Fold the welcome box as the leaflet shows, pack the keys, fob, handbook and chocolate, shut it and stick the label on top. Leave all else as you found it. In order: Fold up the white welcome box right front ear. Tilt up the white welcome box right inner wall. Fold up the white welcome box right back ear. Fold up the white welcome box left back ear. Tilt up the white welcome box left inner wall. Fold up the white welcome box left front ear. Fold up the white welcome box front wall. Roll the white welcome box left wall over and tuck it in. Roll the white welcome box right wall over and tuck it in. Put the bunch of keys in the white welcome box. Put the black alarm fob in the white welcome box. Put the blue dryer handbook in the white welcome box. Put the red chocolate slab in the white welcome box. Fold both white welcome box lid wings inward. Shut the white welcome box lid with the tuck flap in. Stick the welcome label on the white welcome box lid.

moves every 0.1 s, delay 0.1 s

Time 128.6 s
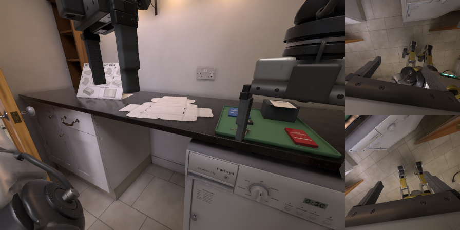C520 R542529290500600500572500430110e578487229 L476507302500600500572500430110e414487289 E545521

hold
R500498500 L500498500
R500494500e500494500 L500494500e500494500
R500488500e500488500 L500489500e500488500
R500483500e500482500 L500483500e499483500
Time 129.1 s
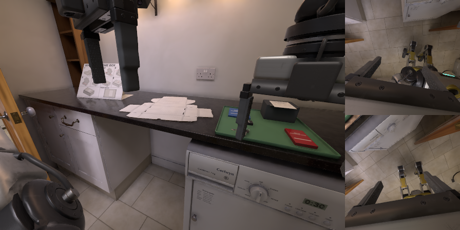C520 R542529290500600500572500430110e578487229 L476507302500600500572500430110e414487289 E545521

R500479500e500480500 L500479500e500479500
R500474500e499477500 L500474500e502476499
R500475500e499478500 L500475500e502477499
R500478500e499479500 L500478500e501479500
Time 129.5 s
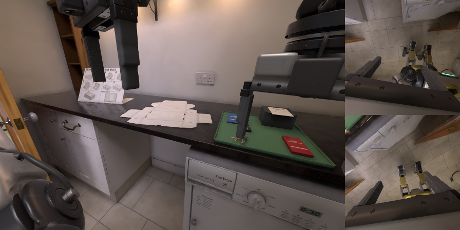C520 R542528290500600500572500430110e578487229 L476505302500600500572500431110e415487289 E545521

R500480500e500480500 L500479500e500480500
R500479500e500480500 L500479500e500479500
R500480500e500480500 L500480500e500480500
R500482500e500480500 L500482500e499481501
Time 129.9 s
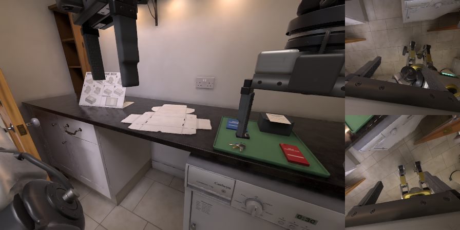C520 R542527290500600500572500430110e578486229 L476505302500600500572500430110e415486289 E545521

R500481500e500480500 L500481500e500480501
R500479500e500480500 L500479500e500479500
R500480500e500480500 L500480500e500479500
R500479500e500479500 L500479500e500479500
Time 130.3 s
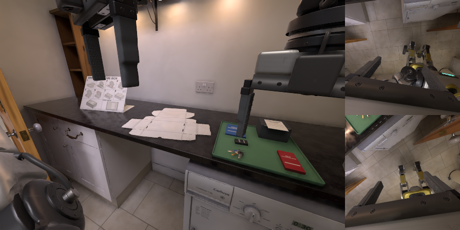C520 R542527290500600500572500430110e578487229 L476505302500600500572500430110e415487289 E545521

R500480500e500479500 L500479500e500479500
R500479500e500479500 L500479500e500479500
R500480500e500480500 L500481500e500480500
R500480500e500480500 L500481500e500480500
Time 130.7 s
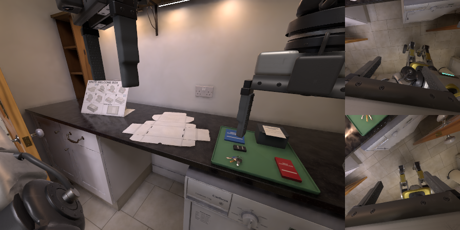C520 R542528290500600500572500430110e578487229 L476505302500600500572500430110e415487289 E545521

R500481500e500480500 L500480500e500480500
R500483500e501480500 L500482500e499481501
R500487500e502482500 L500487500e497483501
R500493500e502489500 L500493500e498490501
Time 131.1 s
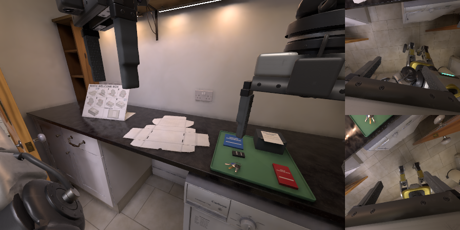C520 R542528290500600500572500430110e578486229 L476506302500600500572500430110e415486289 E545521

hold
hold
hold
hold
hold
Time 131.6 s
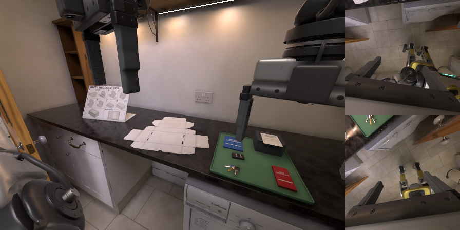C520 R542530290500600500572500430110e578487229 L476507302500600500572500430110e414487289 E545521

E493503
E471512
E440525
E406539
E379551
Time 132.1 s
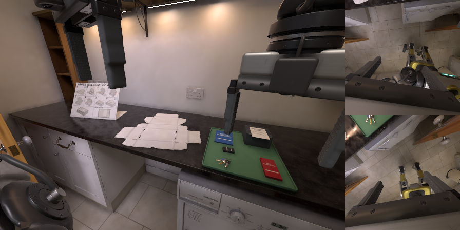C523 R535528293500600500578500438110e578485236 L469506300500600500578500438110e408486280 E539523

E362558
E359559
E369554
E392545
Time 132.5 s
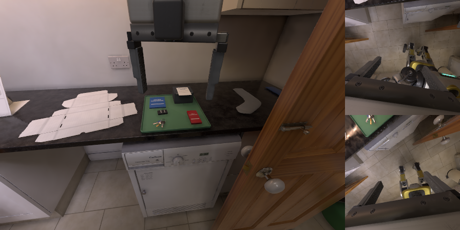C534 R501524303500600500598500480110e565481271 L439501279500600500598500480110e394481234 E512534

E426531
hold
hold
hold
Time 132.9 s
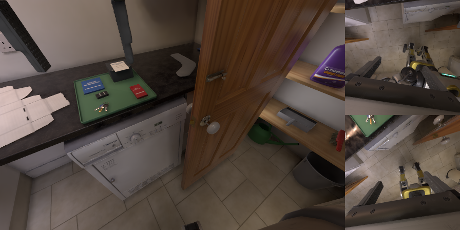C545 R468520297500600500597500525110e539477297 L423497248500600500597500526110e402477188 E486545

hold
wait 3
B500500501
B499500506
B498500512
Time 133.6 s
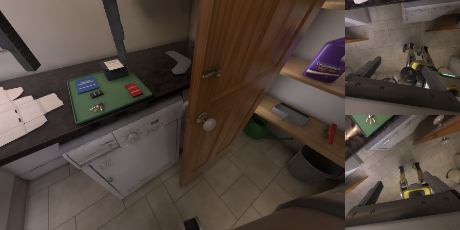C545 R466520297500600500596500527110e537477298 L422497246500600500596500528110e403477186 E485546

B497500518
B497500524
B496500531
R499500500 B495500537
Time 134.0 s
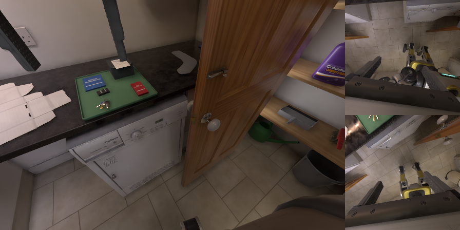C545 R466520297500600500596500527110e537477298 L422497246500600500596500528110e403477186 E485546

L500500499 B494500542
B493500548
B492499553
B492499558
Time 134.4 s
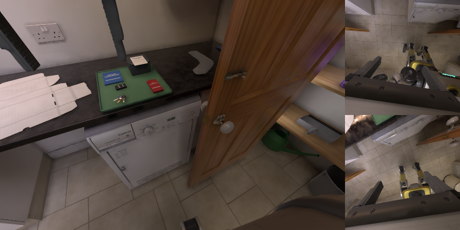C546 R466520297500600500596500527110e537477298 L422497246500600500596500528110e403477186 E485546

L500500499 B492499562
B491500567
B490500571
B489499574
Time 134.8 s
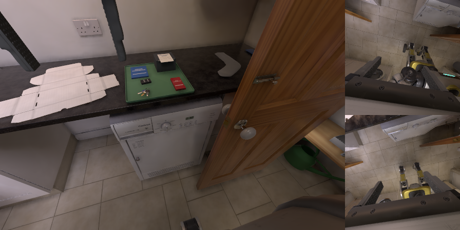C546 R466520297500600500596500527110e537477298 L422497246500600500596500528110e403477186 E485546

B489499577
R500500500 B489499580
B489499582
B488499584
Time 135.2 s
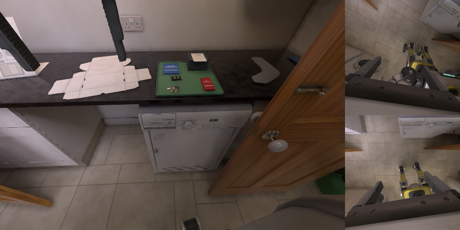C545 R466520297500600500596500527110e535477299 L422497246500600500596500528110e404477182 E485546

B488499585
B488499586
B488499586
L500500500 B488499586
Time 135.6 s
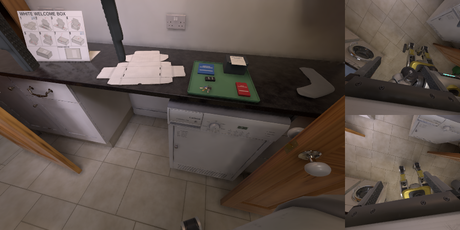C545 R466520297500600500596500527110e535477299 L422497246500600500596500528110e404477182 E485546

B488499586
B488499585
B489499583
B489499581
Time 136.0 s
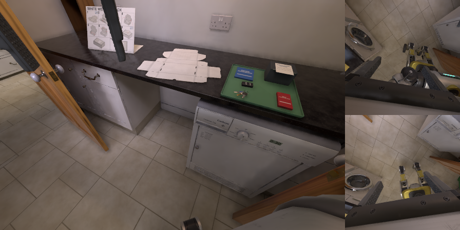C545 R466520297500600500596500527110e535477298 L422497246500600500596500528110e404477182 E485546

B489499579
B489500576
B490500573
B490499569
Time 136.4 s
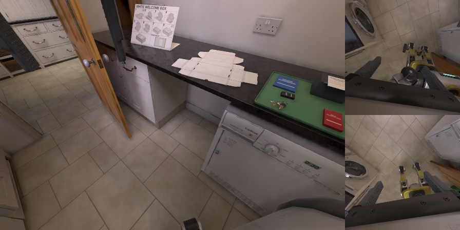C545 R466520297500600500596500527110e537477298 L422497246500600500596500528110e403477186 E485546

B491499565
B492499561
B492500556
L500500501 B493500551
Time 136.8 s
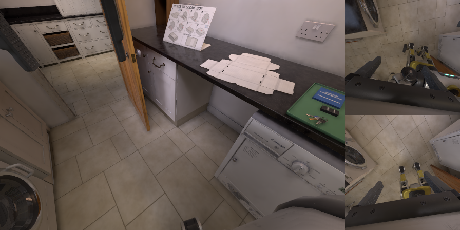C545 R466520297500600500596500527110e535477298 L422497246500600500596500528110e404477183 E485546

B494500546
R501500500 B494500540
B495500534
L500500500 B496500528
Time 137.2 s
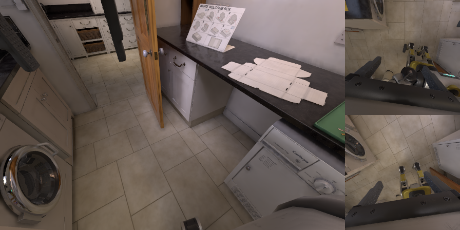C545 R466520297500600500596500527110e537477298 L422497246500600500596500528110e403477186 E485546

B497500523
B498500516
R501500501 L500500501 B499500510
hold
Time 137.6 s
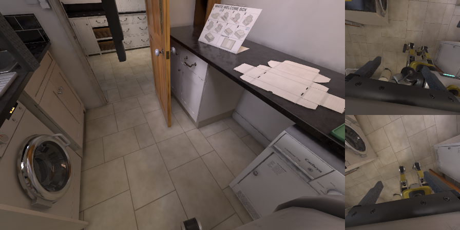C545 R466520297500600500596500527110e537477298 L422497246500600500596500528110e403477186 E485546

B503500496
R500500500 B509500487
B516499479
B522499471
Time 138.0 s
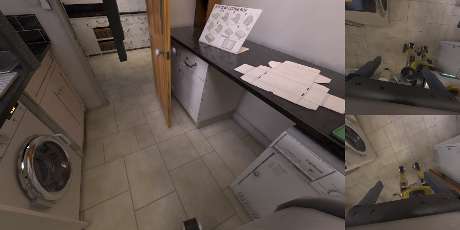C545 R466520297500600500596500527110e537477299 L422497247500600500596500528110e403477187 E485546

B528499463
L501500501 B533499455
R500500501 B538498449
B543498442
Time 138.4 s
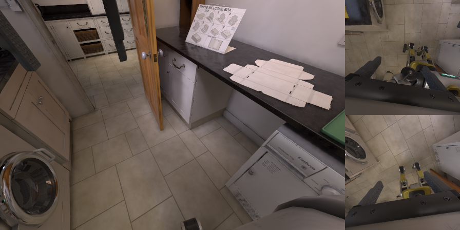C545 R466520297500600500596500527110e537477298 L422497247500600500596500528110e403477187 E485546

R501500501 B548497436
B551497431
B554496427
B557496423
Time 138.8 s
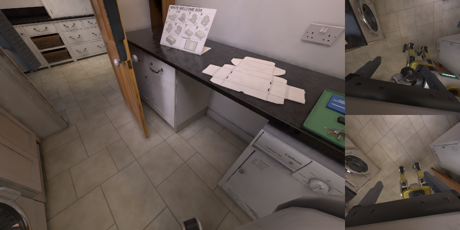C545 R466520297500600500596500527110e538477298 L422497247500600500596500528110e403477186 E485546

B560496420
R501500501 L500500502 B561496418
L500500501 B562495417
B562495416
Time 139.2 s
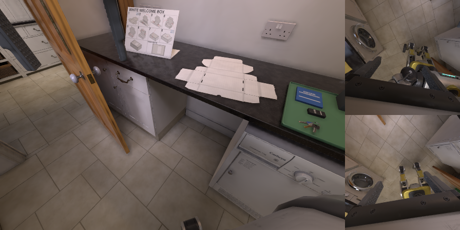C545 R466520297500600500596500527110e539477300 L422497247500600500596500528110e401477193 E485546

B562495416
B562495417
B560495419
B558496423
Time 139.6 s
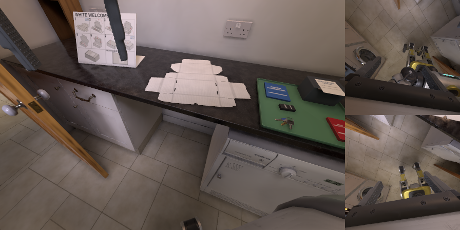C545 R467520297500600500596500527110e539477300 L422497247500600500596500528110e401477193 E485546

B555496426
B551497431
B547497436
B543498442
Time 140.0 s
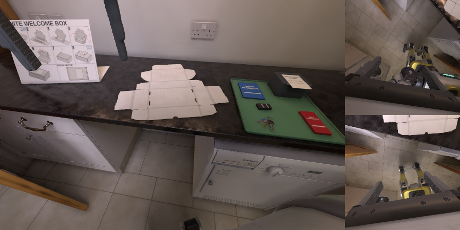C546 R467520297500600500596500527110e538477298 L422497247500600499596500528110e403477186 E485546

R500500499 B539498448
B534499454
B528499462
B522499470
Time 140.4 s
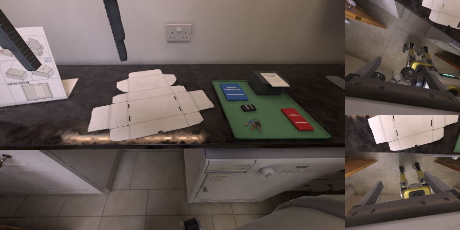C546 R466520297500600500596500527110e538477298 L422497247500600499596500528110e403477186 E485546

L500500498 B516499478
B510500486
R499500499 L500500498
hold
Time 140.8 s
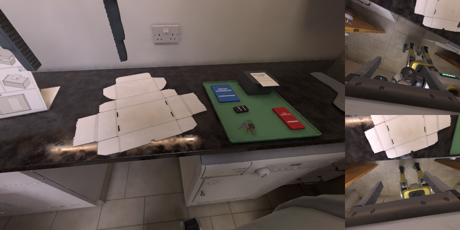C546 R466520297500600500596500527110e538477298 L422497247500600499596500528110e403477186 E485546

hold
hold
hold
hold
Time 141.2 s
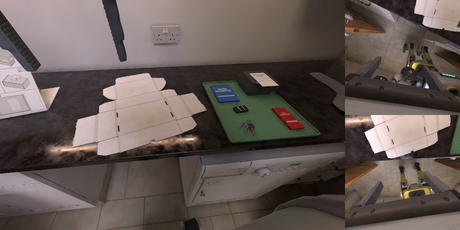C545 R466520297500600500596500527110e537477298 L422497246500600500596500528110e403477186 E485546

hold
B501500501
B507500506
B515500513
B517500516
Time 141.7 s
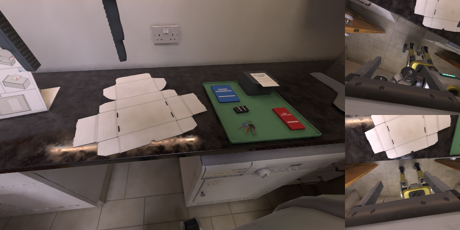C545 R466520297500600500596500527110e537477299 L422497246500600500596500528110e403477187 E485546

B510500510
hold
hold
hold
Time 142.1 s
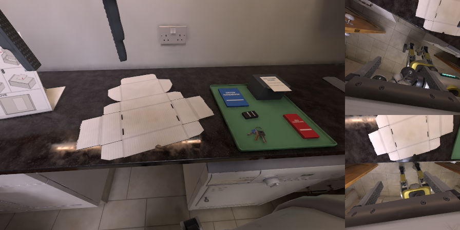C546 R466520297500600500596500527110e538477298 L422497247500600499596500527110e403477186 E485546

hold
hold
hold
hold
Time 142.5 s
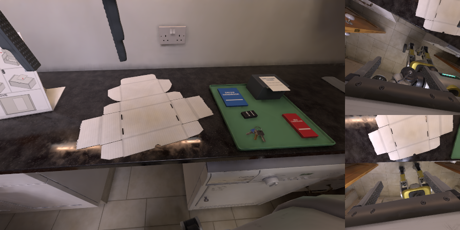C546 R466520297500600500596500527110e537477298 L422497246500600500596500528110e403477186 E485546

L499500500
L497501500501499499500
L494502499502498498500
L490503499503496497500e495508494
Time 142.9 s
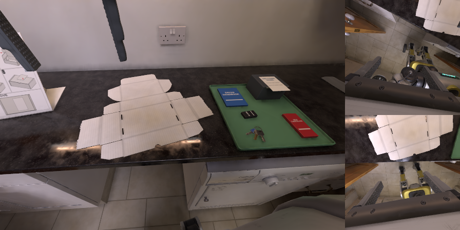C546 R466520297500600500596500527110e537477298 L422497246500600500596500528110e402477186 E485546

L487503499503495496500e495511491
L485505498504495494500e492514491
L482507498505494493500e489519490
L480509499505493492500e487522490
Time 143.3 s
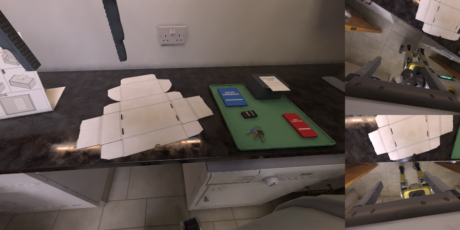C545 R466520297500600500596500527110e537477298 L418498246505600504594494533110e400482183 E485546

L479512500505493492500e486524492
L479514502505493491500e485527493
L478517503505494490500e484530495
L479520506505495489500e483532497
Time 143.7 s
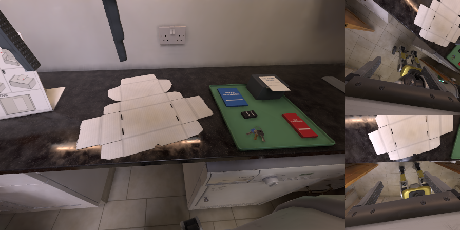C545 R466520297500600500596500527110e537477298 L408504246518597514588477542110e394493179 E485546

L481523509504495489500
L483525512503496489500
L486527516503498490500e482534511
L491528521502499490500e482533516
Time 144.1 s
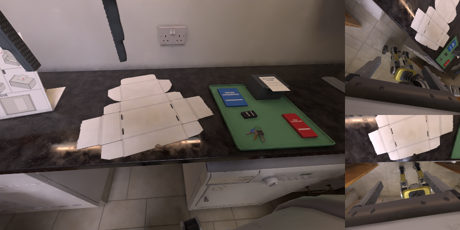C545 R466520297500600500596500527110e537477298 L400512248531593522580462546110e386507180 E485546

L496528524500501491500e483530520
L500527527499502493500e483527527
L505526530499504495500e484524530
L510525533499505496500e486518533
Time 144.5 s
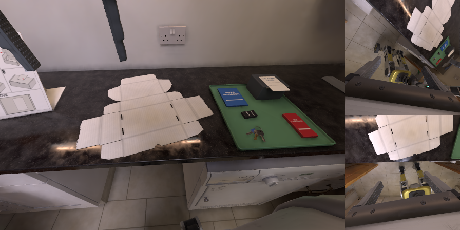C545 R466520297500600500596500527110e537477298 L397525259545586523573449545110e379520188 E485546

L514523533498506498500
L517520533497506501500e491510539
Re500498500 L519518532497507503500e493504538
Re500499499 L521516530497507505500e496497537
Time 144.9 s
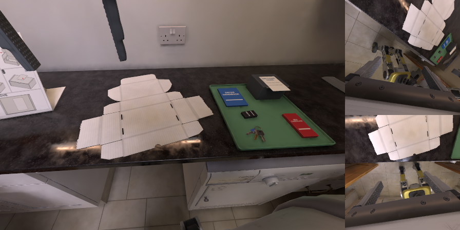C546 R466520297500600500596500527110e537477298 L403535273550585516575448540110e374527203 E485546

L521514529497507507500e499492537
L520513526497506509500e501487536
L518511523497505510500e502486531
L516510520498505511500e504483529
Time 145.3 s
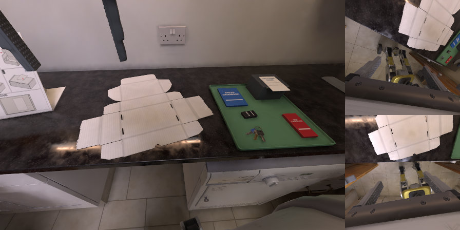C545 R466520297500600500596500527110e537477298 L410541284544589508583456535110e372524219 E485546

L513509517498505512500e506481527
L510507515498504513500e507479523
L507505513499503512500e508479520
L505504511500502511500e508480515
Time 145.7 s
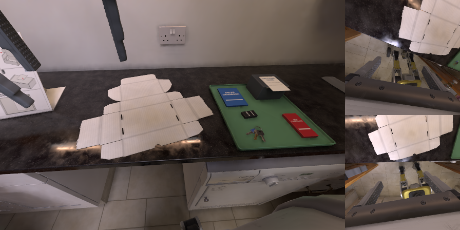C546 R466520297500600500596500527110e537476298 L417545293526597501592475530110e375516231 E485546

L502504509500501511500e508482513
L501502508500501511500e508482511
L500501506500501509500e507485508
L499501505500500507500e506488506
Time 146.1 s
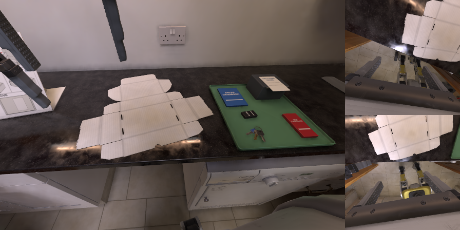C545 R466520297500600500596500527110e537476298 L418547298510600500596491527110e378508237 E485546

L498501504500500506500e504491504
L498500503500500504500e503493503
L499500501500500502500
hold
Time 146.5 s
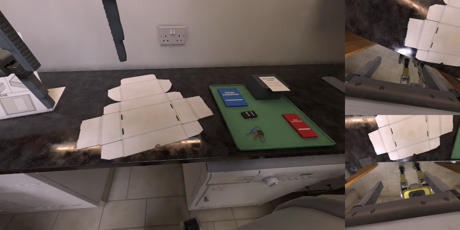C545 R466520297500600500596500527110e537476298 L418547299501600500596499527110e380504239 E485546

hold
hold
R514514506500500500496 L514510511500500500494
R528529512500499501491 L528521522500499500489
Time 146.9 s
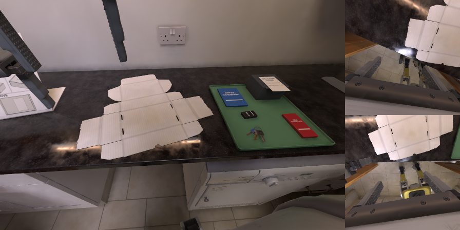C545 R467520297500600500596500527108e538477298 L418548300500600500596500527110e380503239 E485546

R536536517 L535527528
R535535516499499501496 L534526527500499500494e519499534
R533534514 L532526526501499500500e521500534
R533533514500499500495 L532526526501499500494e523503534
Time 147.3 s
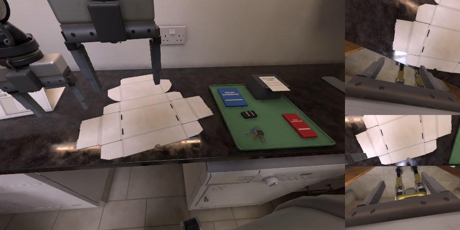C545 R481535304499600499596502529097e552482305 L432558311500600499596500529093e387503253 E485546

R534534515500499501500 L533526527
R534535515500499501496 L533525527501499500494
R534534515e534519504 L533525527
R534534514500499500495e533518501 L533526526500499500495
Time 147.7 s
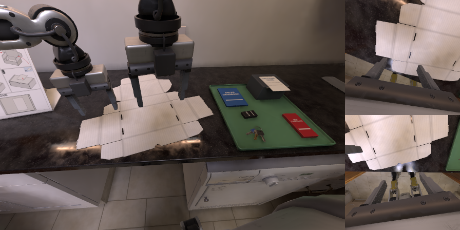C545 R495550310497600499595503530088e567490310 L446570323499600500595500530081e397505267 E485546

R533534514e532520500 L531529525
R533535515499499501496e532522499 L528532523501499500494
R533535516 L522537518501498499500
R532535516500499501495 L516540513
